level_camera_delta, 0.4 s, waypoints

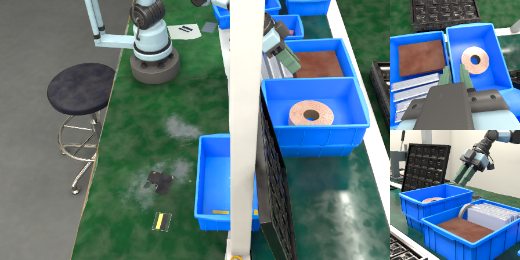R 208 739 915, 64 76 -16, -4 -17 -98, 24. Camera 927, -4 73 69, 100 6 0

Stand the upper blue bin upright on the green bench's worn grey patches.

R526553500500497496500
